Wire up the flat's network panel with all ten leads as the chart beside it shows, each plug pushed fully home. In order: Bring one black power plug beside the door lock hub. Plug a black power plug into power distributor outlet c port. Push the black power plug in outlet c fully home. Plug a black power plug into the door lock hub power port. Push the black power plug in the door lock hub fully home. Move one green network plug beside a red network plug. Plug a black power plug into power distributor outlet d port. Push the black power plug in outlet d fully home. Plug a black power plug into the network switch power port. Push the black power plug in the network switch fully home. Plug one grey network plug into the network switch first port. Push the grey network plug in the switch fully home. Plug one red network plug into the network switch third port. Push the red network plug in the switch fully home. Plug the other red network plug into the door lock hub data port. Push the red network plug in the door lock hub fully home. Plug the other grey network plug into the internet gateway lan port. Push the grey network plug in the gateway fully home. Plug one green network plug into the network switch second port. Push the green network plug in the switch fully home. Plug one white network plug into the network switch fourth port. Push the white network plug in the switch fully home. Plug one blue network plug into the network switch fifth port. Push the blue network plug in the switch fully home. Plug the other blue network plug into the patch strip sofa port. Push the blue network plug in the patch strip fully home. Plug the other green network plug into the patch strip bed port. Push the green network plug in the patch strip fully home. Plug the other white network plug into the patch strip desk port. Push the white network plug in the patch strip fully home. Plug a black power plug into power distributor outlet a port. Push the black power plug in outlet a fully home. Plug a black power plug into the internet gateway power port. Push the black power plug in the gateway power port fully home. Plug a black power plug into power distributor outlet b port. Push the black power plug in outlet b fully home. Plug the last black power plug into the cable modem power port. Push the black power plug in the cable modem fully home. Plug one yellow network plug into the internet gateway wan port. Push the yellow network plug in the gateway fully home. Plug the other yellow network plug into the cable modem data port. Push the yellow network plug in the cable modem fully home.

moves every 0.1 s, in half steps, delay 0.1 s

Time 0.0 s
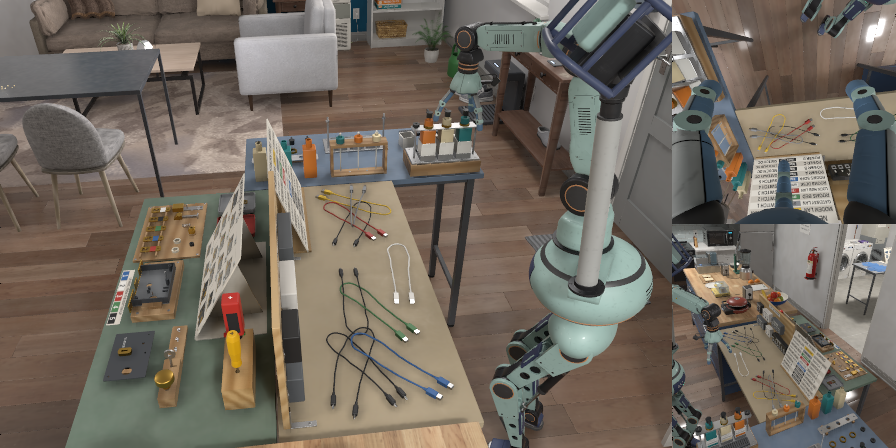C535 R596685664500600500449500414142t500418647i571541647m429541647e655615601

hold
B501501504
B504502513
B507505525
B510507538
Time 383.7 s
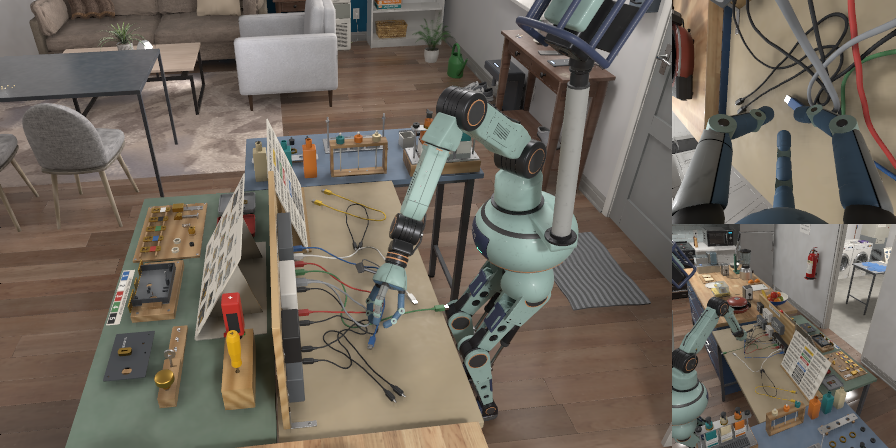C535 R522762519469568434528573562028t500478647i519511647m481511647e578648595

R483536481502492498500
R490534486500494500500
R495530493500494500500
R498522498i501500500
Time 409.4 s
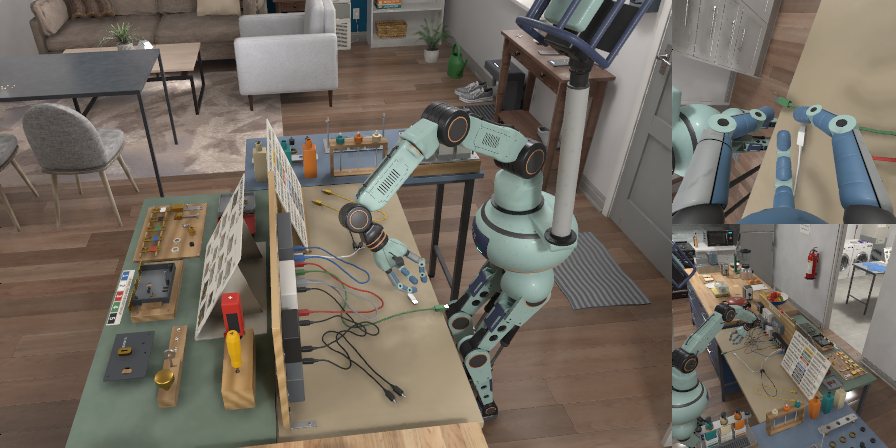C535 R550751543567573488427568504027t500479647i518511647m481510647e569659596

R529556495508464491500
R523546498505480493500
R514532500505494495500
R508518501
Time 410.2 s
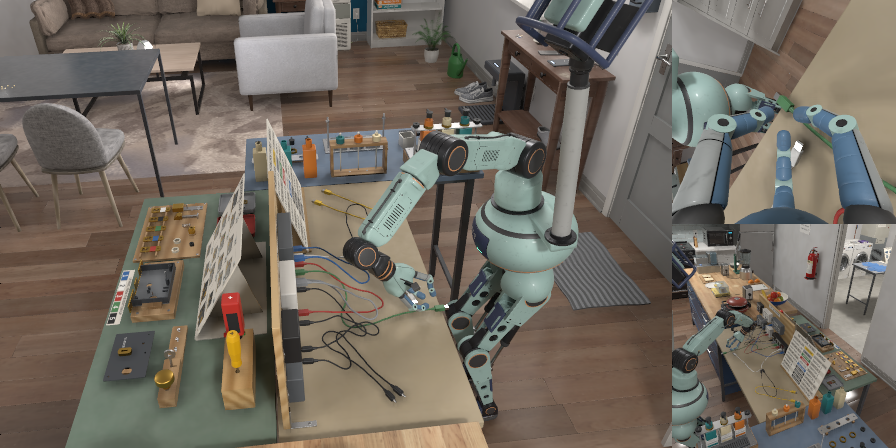C535 R556764542572569508432573492027t500479647i518511647m481510647e567675585

R512502502
R528504503500498500500
R536512504
R538524504500498500500
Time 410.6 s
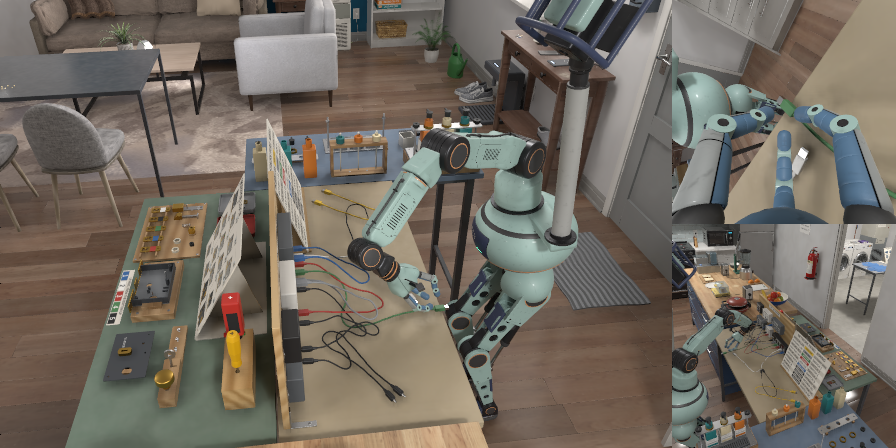C535 R561765543572569509432573492028t500479647i519511647m481511647e569672585

R530530503
R516530501500498500500
R506524501
R502516500500498500500
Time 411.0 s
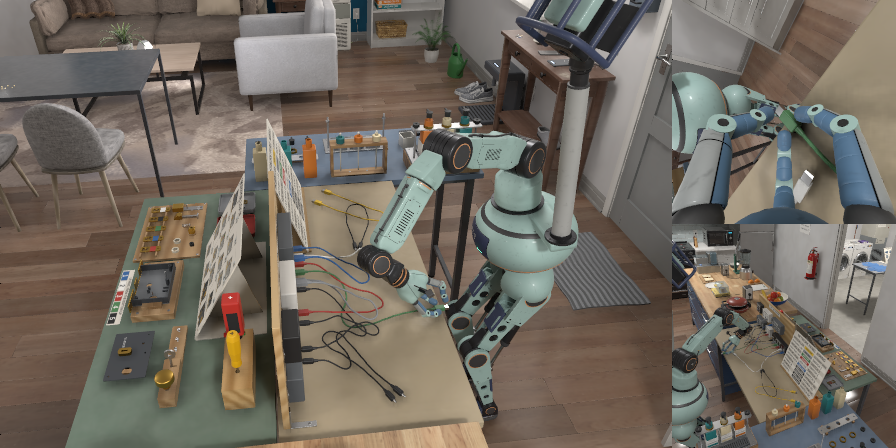C535 R566771543572568510432573491028t500479647i519511647m481511647e570673584

R500510500
Rm499501500
hold
Rt500505500i496500501m504500501
hold
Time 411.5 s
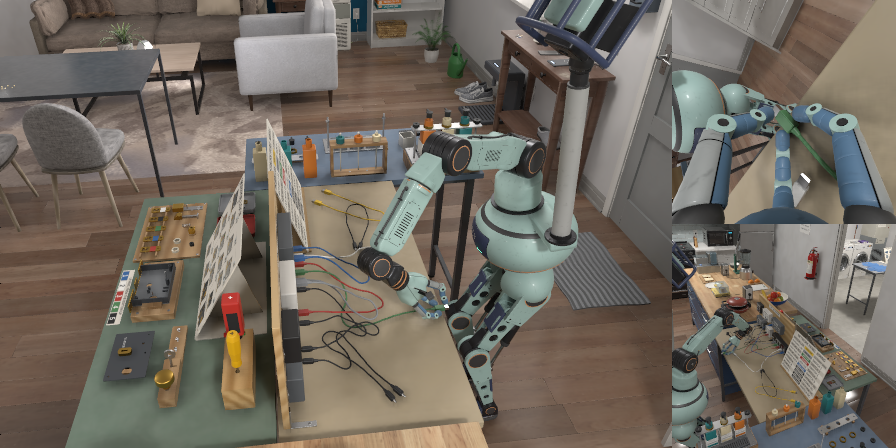C535 R566772543572569510432573490026t500479647i519509646m481509646e569674583

Rt500505500i496500501
Rt500505500i495499500m505499500
Rt500505500i495499500m505499500
Rt500505500i499501500m501501500
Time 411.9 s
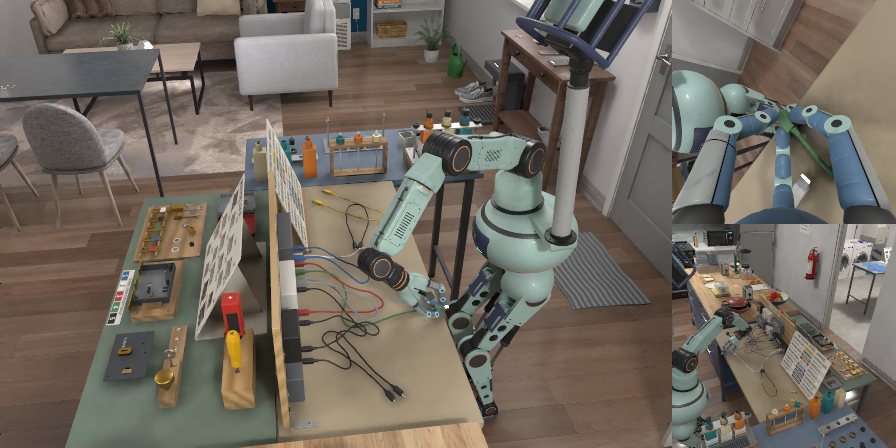C535 R566772543572569510432573490016t500485647i515507646m485507647e569674583

Rt500505500i500502500
Rt500505500
Rt500505500
Rt500502499i497500499m504500499
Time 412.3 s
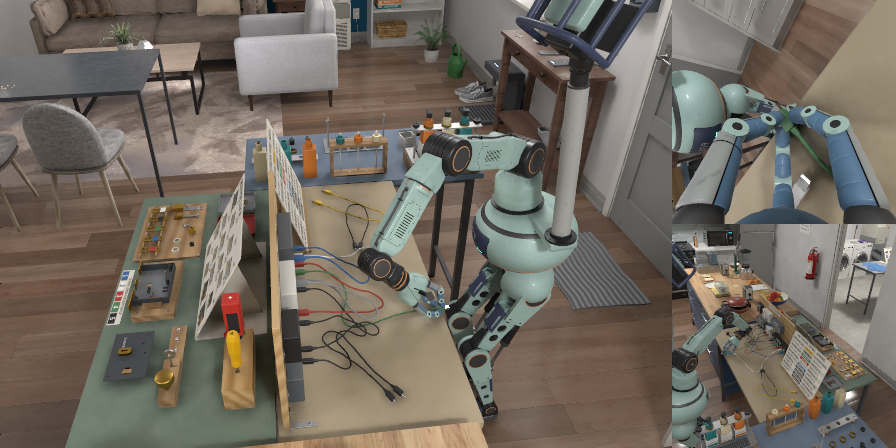C535 R566772543572568510432573490011t500491647i515507646m486506647e569674583

Rt500506496i490496495m511496495
R500502500t500511493i483492491m517492491
Rt500513492i481491489m518491489
Rt500511494
hold
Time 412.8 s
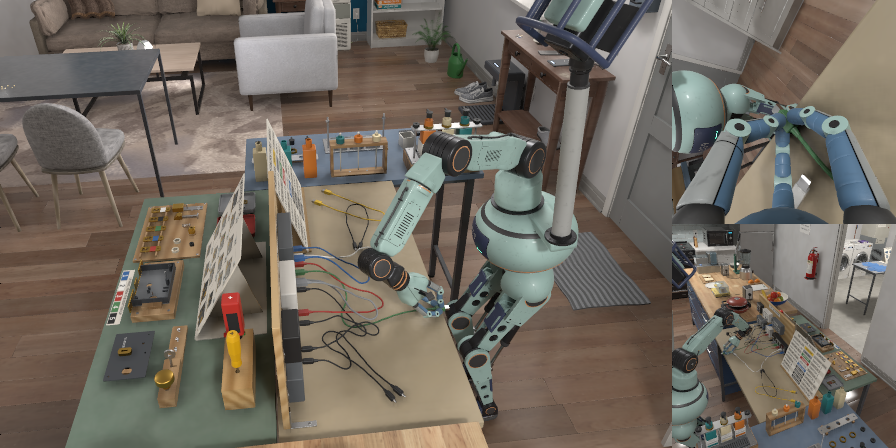C535 R566772544572568510432573491006t500494645i513505646m487505646e569674583

Rt500509495i482493490m518493490
hold
Ri483494491
R498498500t500508496i484494492m517494491
R498494500i484495492m516494491
R500488500t500507496i483494491
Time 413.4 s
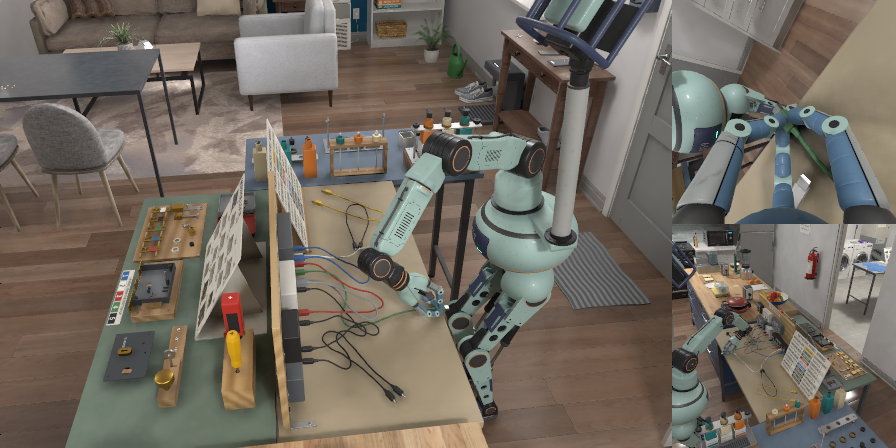C535 R566772543572568510432573491006t500495645i513505646m488505646e569674583

R500482500t500506497i483494491m516494491
R500476500t500505497
R500470502
R495466505
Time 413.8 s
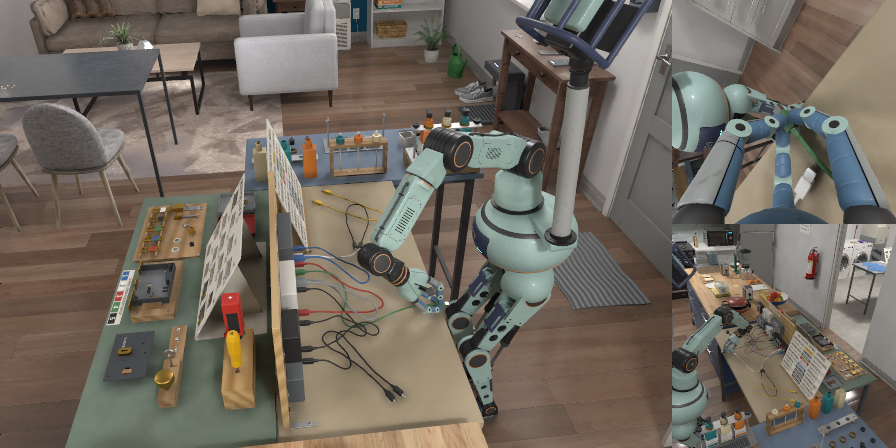C535 R566767544572569510432573491006t500495645i513506646m487505646e570671584

R487464514500496500500
R477460537500482500500
R470458558500464498500i483495491m516495491
R467466572502450498500
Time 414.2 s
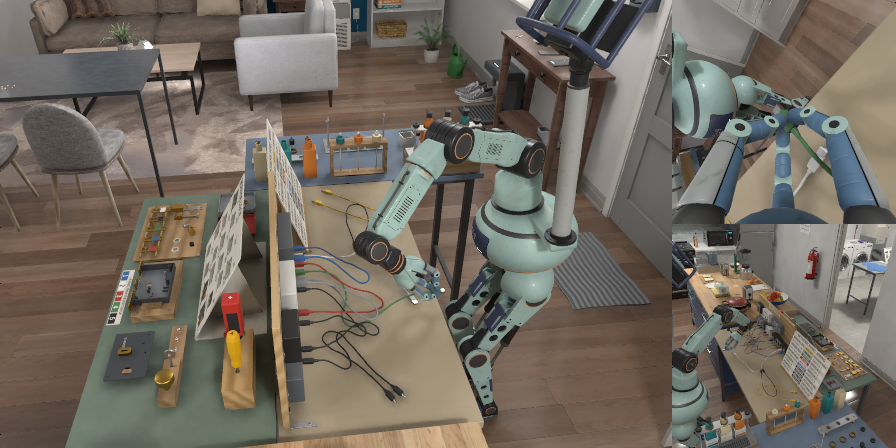C535 R561758552570568520434573481006t500495644i513506646m487505646e571666587

R467476575502442500500
R466476569502436498500
R465472563502434498500t500504498m517496491
R465466551502436500500
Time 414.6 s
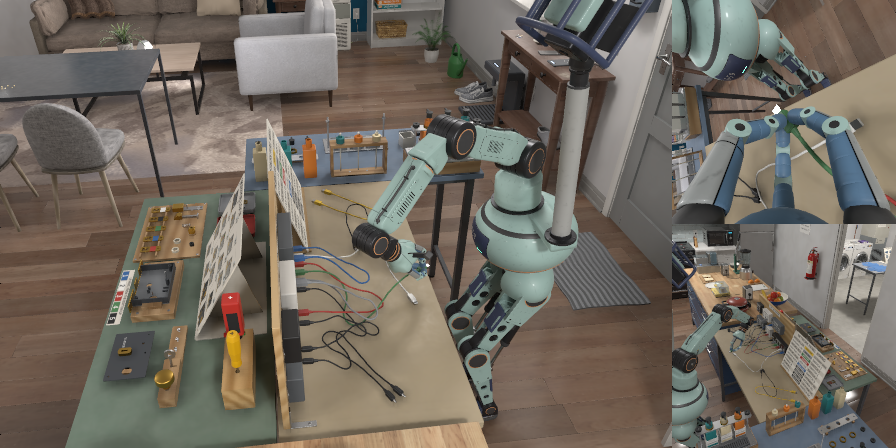C535 R554753566558568545447573457006t500495644i513506646m487506646e572664587

R464460543504436501500i483496491
R462456530504436501500
R460452520502434500500
R458450511502436500500
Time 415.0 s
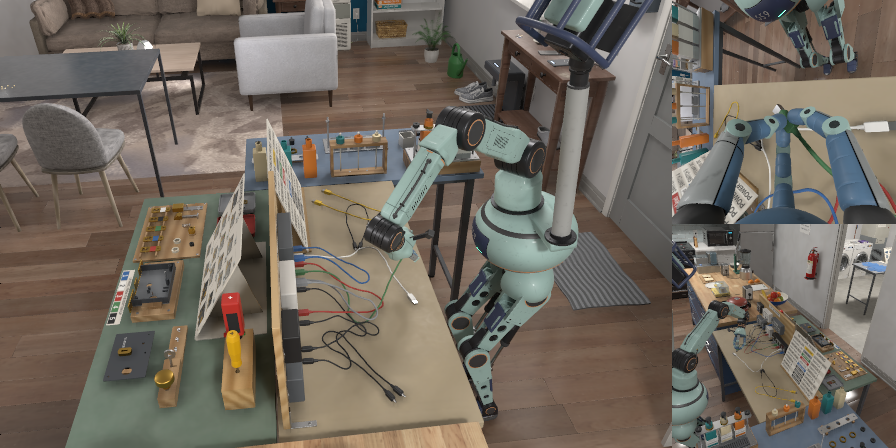C535 R544743576526568569476574437006t500495644i513506646m487506646e579655587

R457452505504436501500
R456454497504436501500t500503498
R455456490502436500500t500503499
R456460486502436500500m517496491
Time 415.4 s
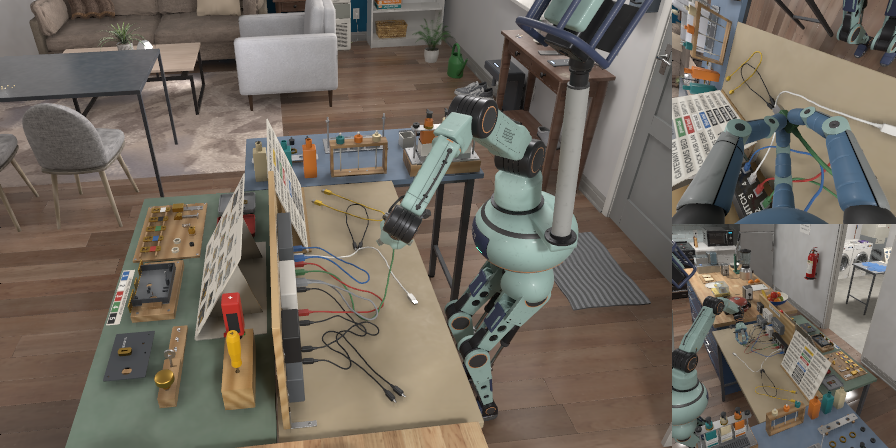C535 R533732576492567574507575434006t500495644i513506646m487506646e586647588

R454462482502436502500
R453462478502436502500
R451464475502436502500
R450470473502436502500
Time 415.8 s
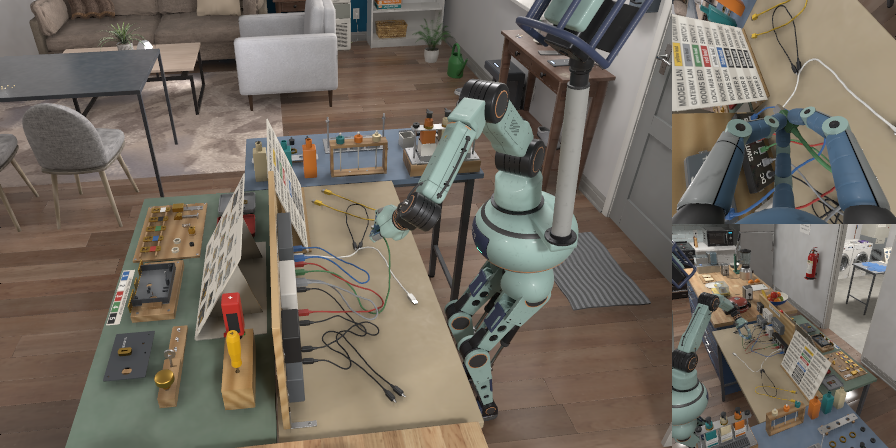C535 R523725572462566565533575443006t500495645i513506646m487506646e591641591

R446472470502436502500i482496491
R445474468500436502500t500502499
R441478468500436500500
R437484467500436500500
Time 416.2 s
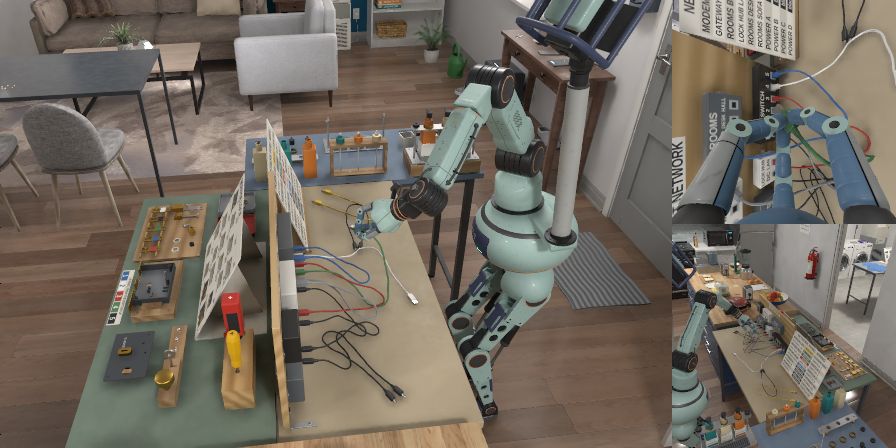C535 R511719565436565541555576465007t500495645i513506646m487506646e595634597

R429490464500434502500i482496490
R425498465500436502500
R422508468500440502500m518496491
R425518475500450502500
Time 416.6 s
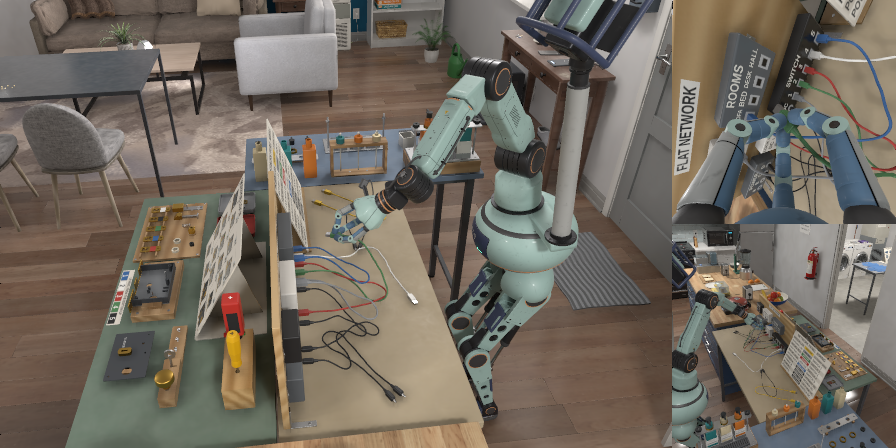C535 R494718556424565508564576494007t500495645i513506646m487506646e594631604

R434524481498464502500
R451522488498482502500
R465518492
R473514493m518496490
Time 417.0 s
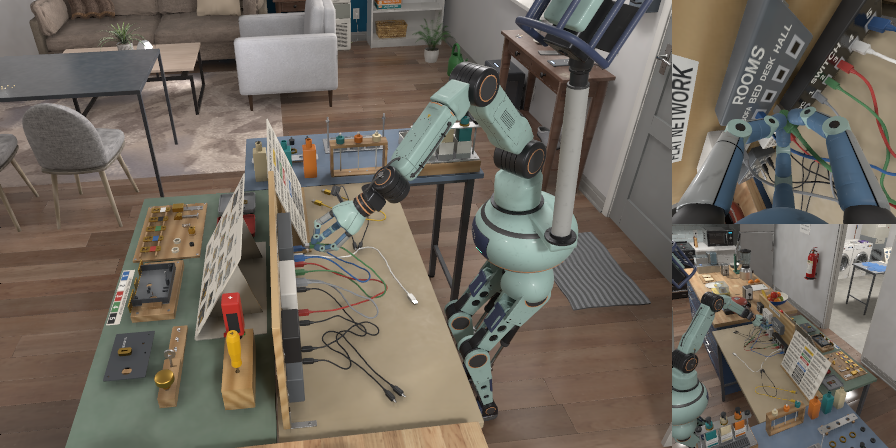C535 R481723552424564492564577508007t500495645i513506646m487506646e585636604

R480512497
R490506500
Rt500508495i486493492m515493492
hold
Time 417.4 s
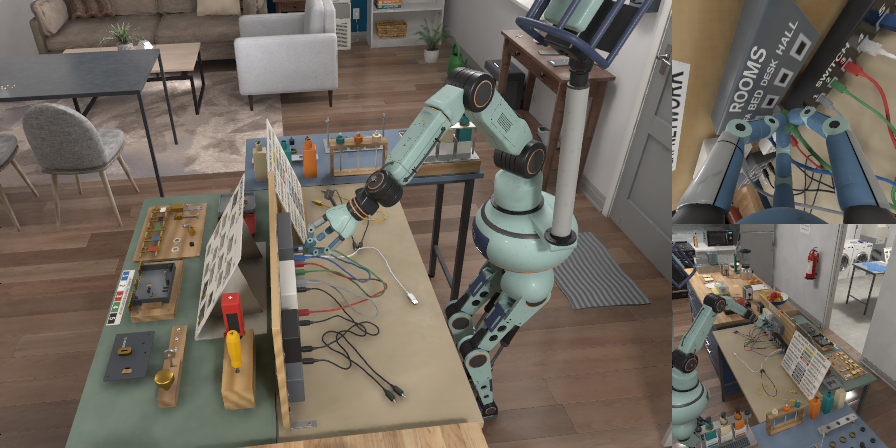C535 R478725552423564492563577507006t500495645i513506646m487506646e583638603

Rt500507496
hold
hold
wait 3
R494498497498498500500
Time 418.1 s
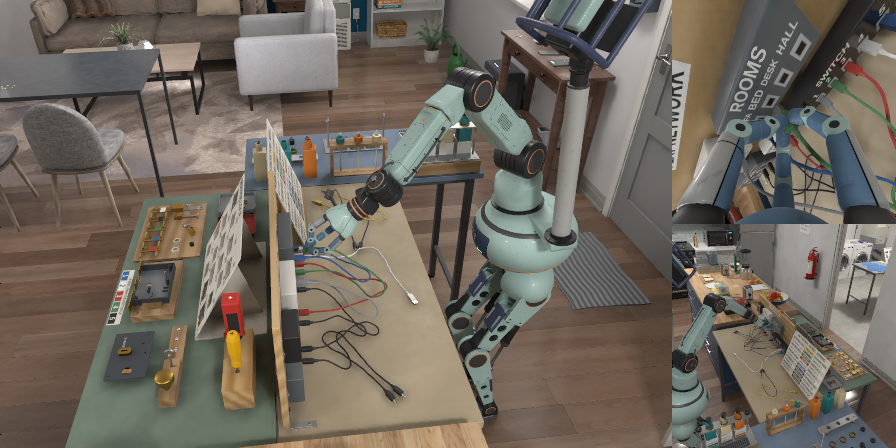C535 R478725552423564492563577507006t500496644i513506646m487506646e584638603

R489498496
R488500498498500500500
R488500498
R490498498
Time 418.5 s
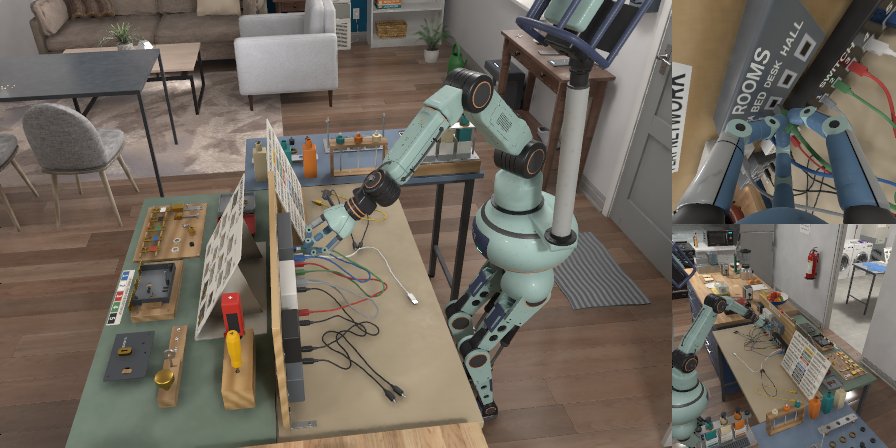C535 R476724551424564490563577507006t500496644i513506646m487506646e582639603

R492500499
R492502499
R494500499
R496500499
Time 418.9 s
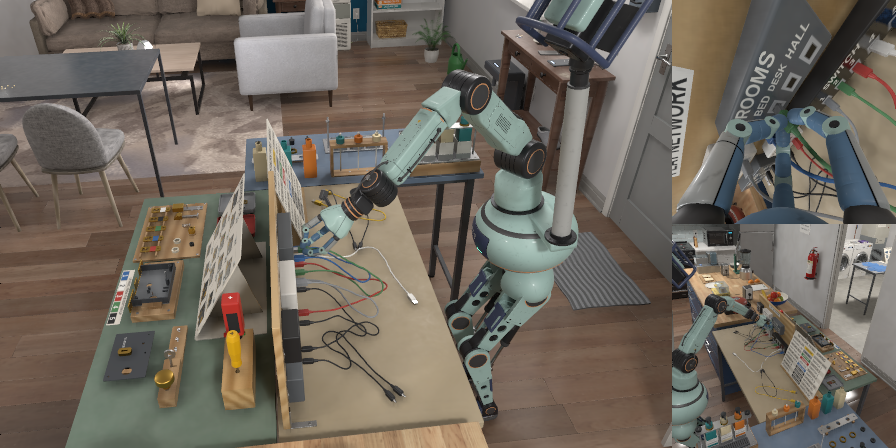C535 R475724551424564490563577507006t500496644i513506646m487506646e581640603

hold
hold
hold
R494500499t500508495i483492490m517491490
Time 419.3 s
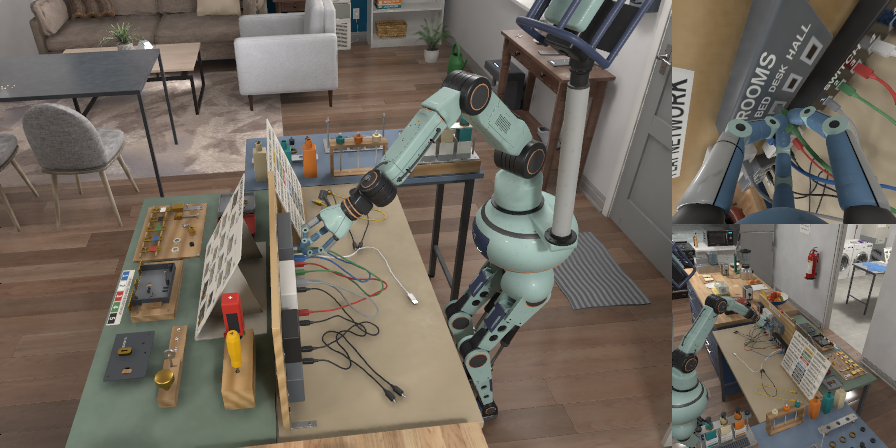C535 R475724551424564490563577507006t500496644i513506646m487506646e581640603

R490500498i482492490m518491490
R490502500i482491490
R488502500t500508496
R488502500
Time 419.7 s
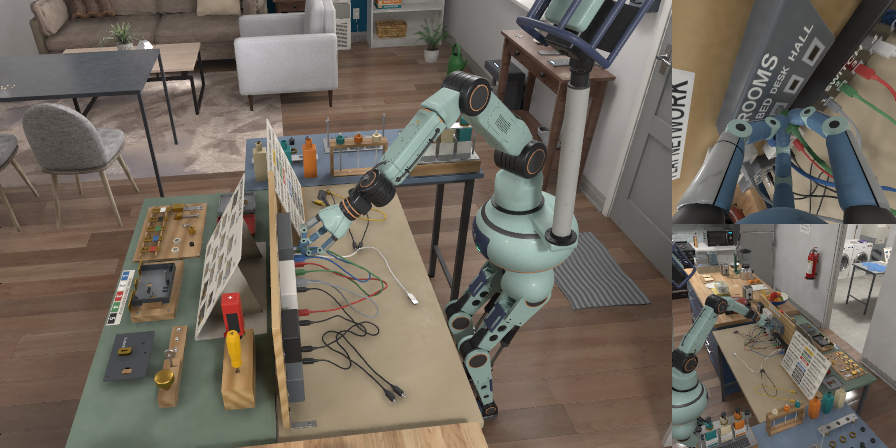C535 R474724551424564490563577507005t500497643i513506646m487506646e581641603

R490502498m518491489
R488504498
hold
hold
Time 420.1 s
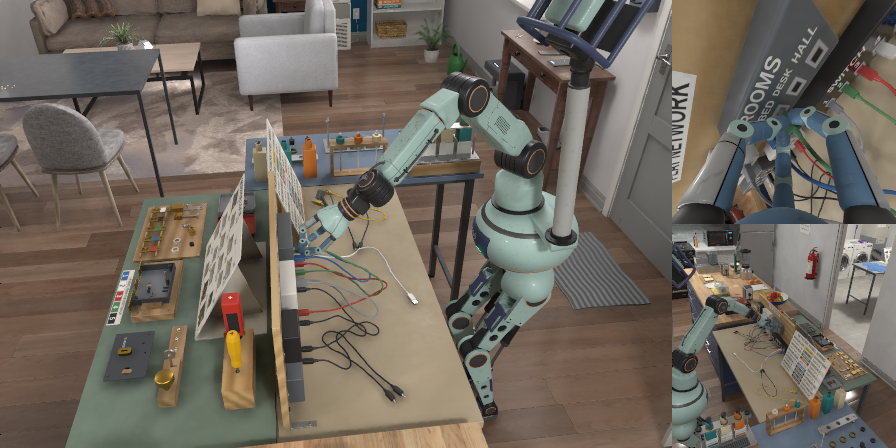C535 R473724551424564490563577507004t500499643i513506646m488506646e580641603

Rm517491490
R498504502t500501499i487494493m513494493
R503502505t500491502i495499498m505499498
R503500505t500486503i501502500m499503500
R506498503t500486504i501504501m498504501
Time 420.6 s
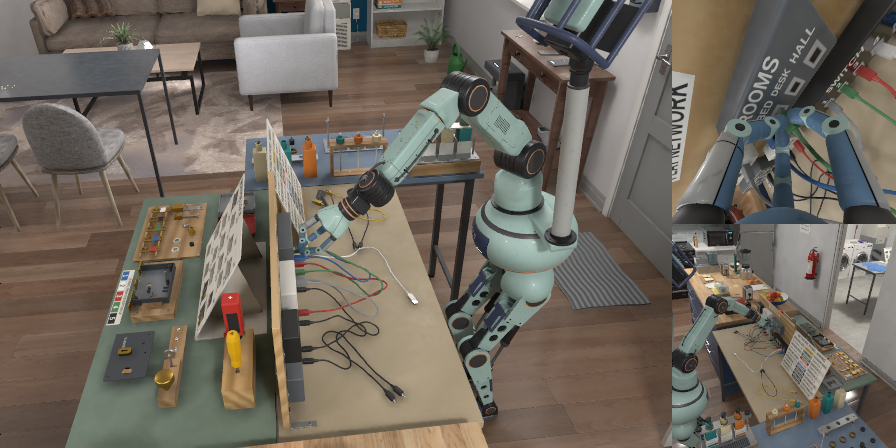C535 R473724551424564490563577507010t500491644i514505646m486506646e581641603

R526494504m499504500
R546492504t500497501i501503500
R534494504
R512498502i501500500
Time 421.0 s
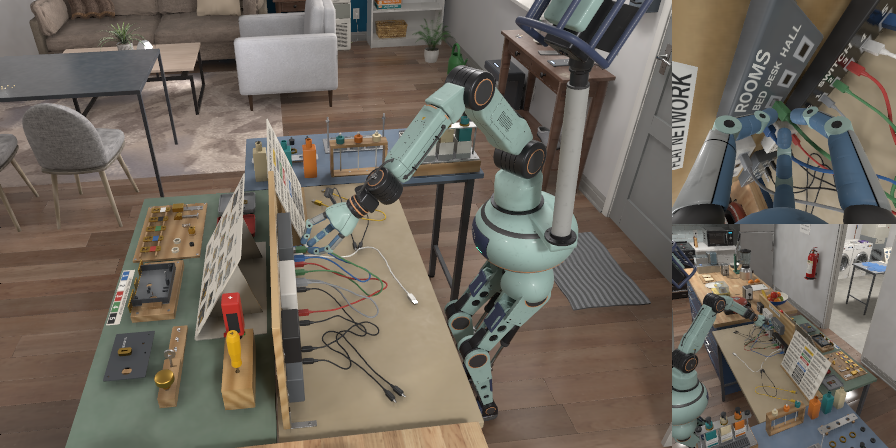C535 R479723552423563490563577506019t500483647i515509647m485509646e584637604

Ri500499500m500499500
hold
Rt500505500i496497500m504497500
R498500502
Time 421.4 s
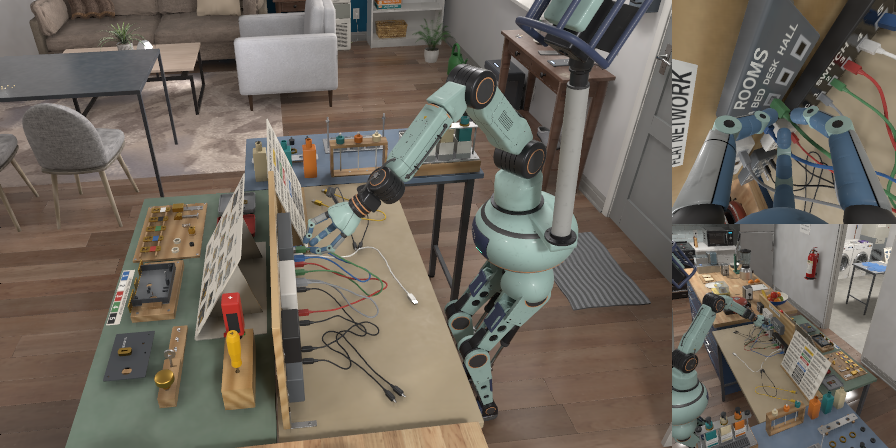C535 R480723552424564490563577507017t500484647i515508647m486508647e585637605

R494502501t500505500i496498500m504498500
R492504501t500505500i495498500m504497500
R494504499500500502500t500505500i495498500m504497500
R498506500t500505500i495497500m504497500
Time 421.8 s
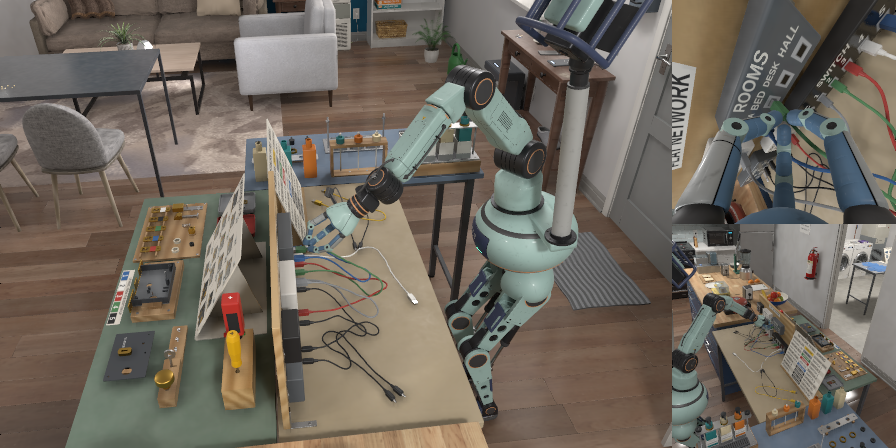C535 R478723552423564490563577507006t500490647i510506647m490506647e584637604

R498506500t500505500i495497500m505498500
R494502499t500502499i497498499
R490498498t500512493i485491490m515492490
R486496498i486491491m515491491
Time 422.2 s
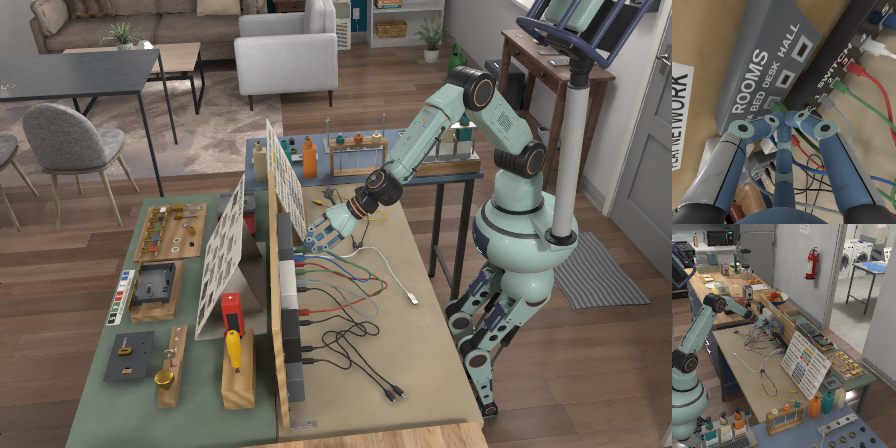C535 R478724552423563490563578507000t500493647i507505648m492505648e584638604

R482494497t500507497i491494495m509494495
R480496497m509494495
R478498498
R478498498
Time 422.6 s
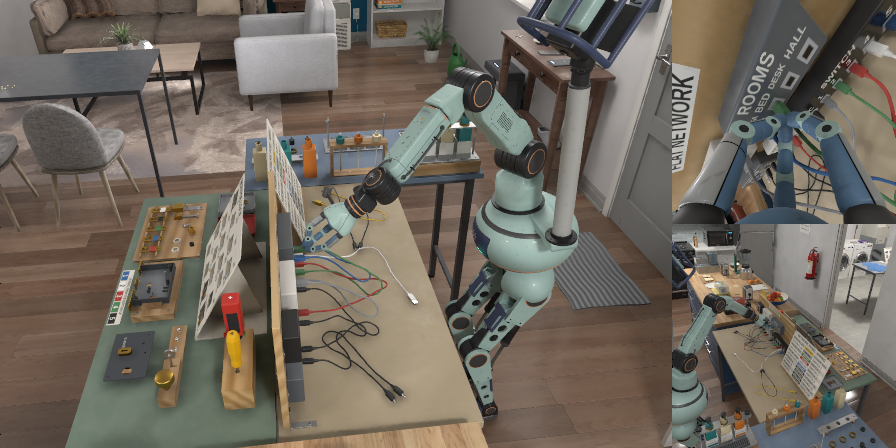C535 R476723552423563490563577507000t500496646i507506648m492507648e583638604

R482496499
hold
hold
R482500499
hold
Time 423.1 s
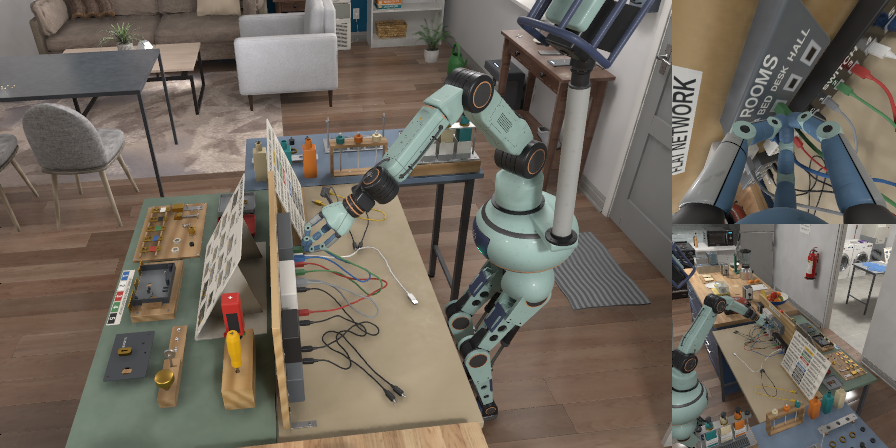C535 R476722551424564490564577507001t500497646i507509648m492509648e582639604

hold
R494500501m510490494
R504502503
R508500503t500499499i495494495m505493495
R510498502500500500500t500491500i503499498m498499498
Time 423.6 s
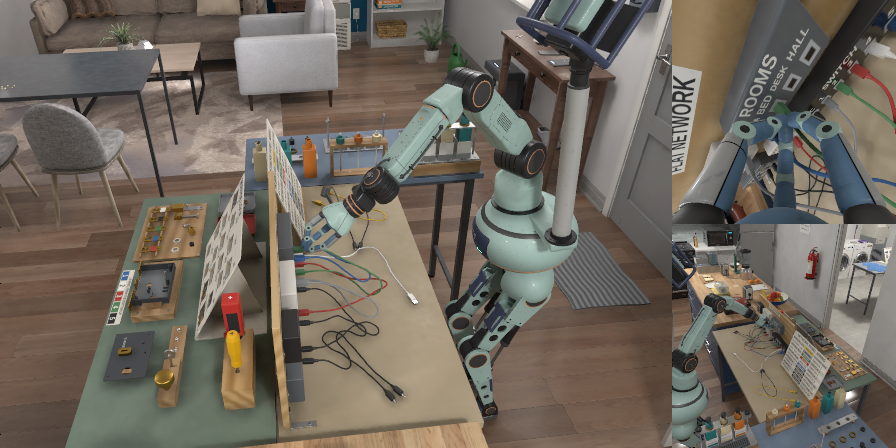C535 R476723552423564490563577507000t500497646i507506648m492507648e583638604

R510496502t500487500i509503499m493503498
R510494502t500488501i509504500m492504500
R512490502
R516486503500498500500
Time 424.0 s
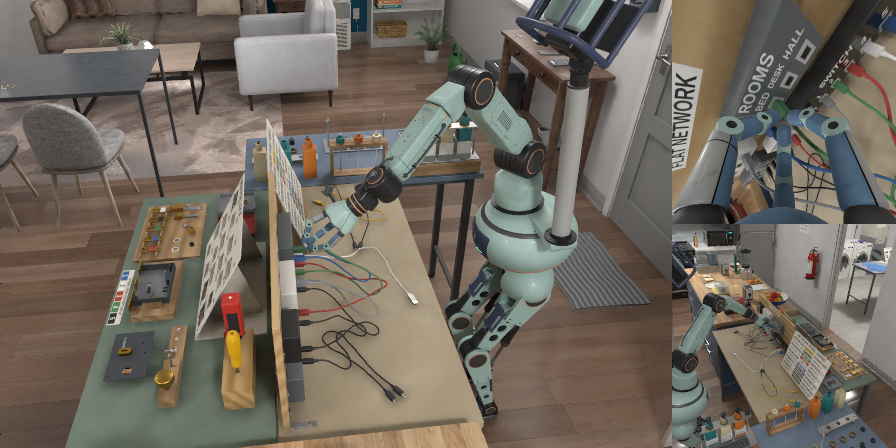C535 R478722552423564490563577507014t500484646i513507646m488507646e584637605

R526480504502494500500
R537478506506488501500t500497500i503502500m497502500
R553476509512474500500
R569480512518458499500
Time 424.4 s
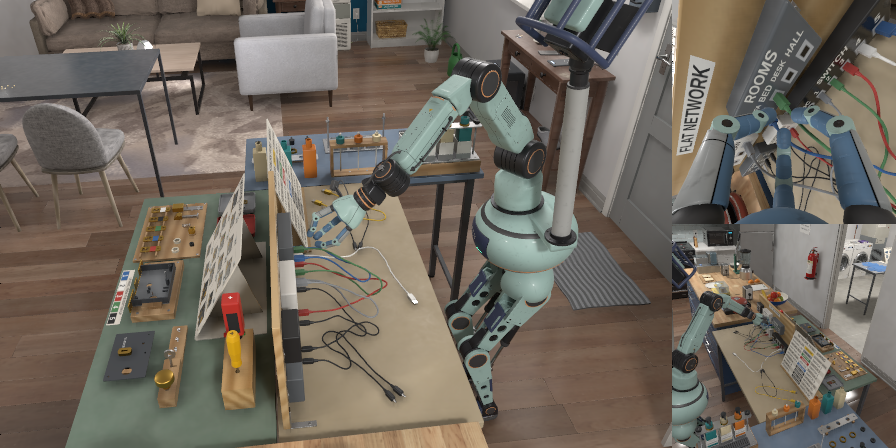C535 R486717553424563486562577514023t500480647i517510646m483509647e591630610

R578492517520448499500
R580506520517446497500
R562512515503458492500
R541514511494474489500
